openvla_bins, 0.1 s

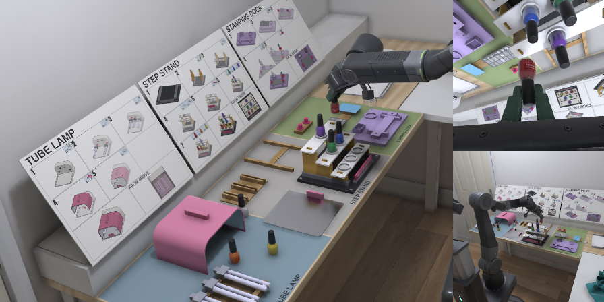R 309 -160 1886, -22 43 87, -85 36 -39, 17. Base. Camera 1063, -12 -86 -50

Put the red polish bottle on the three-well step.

128 133 110 128 127 127 0 128 128 128
